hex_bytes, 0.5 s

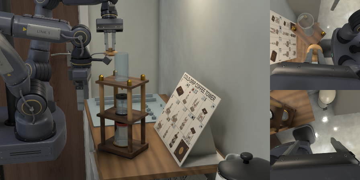R -179 418 1286, 0 100 0, -1 0 -100, 110. L -105 300 1630, 3 92 -40, -100 0 -8, 16. Base. Camera 712, 0 28 96, 100 1 0

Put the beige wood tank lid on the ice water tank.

7FF804801800800800000D046975FD8A97FC65BED9800800800
